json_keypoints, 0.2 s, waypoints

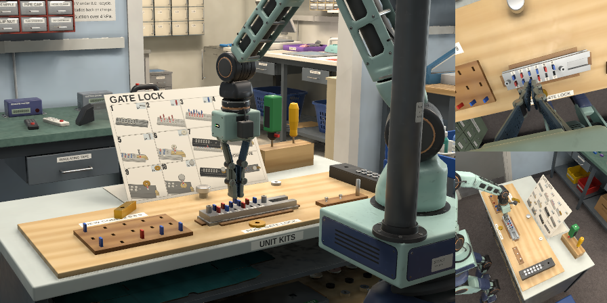R 404 166 965, 0 0 -100, 1 -100 0, 4. Base. Camera -841 912 1395, 84 -49 -23, -50 -86 0
{"arm": {"points": [404.2, 165.2, 1084.7, 403.6, 177.6, 964.7, 403.8, 153.9, 964.6]}, "base": [0.0, 0.0, 0.000]}

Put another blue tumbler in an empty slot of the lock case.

{"arm": {"points": [403.6, 164.3, 1075.0, 403.6, 174.4, 955.1, 403.6, 154.4, 955.0]}, "base": [0.1, -0.2, 0.000]}
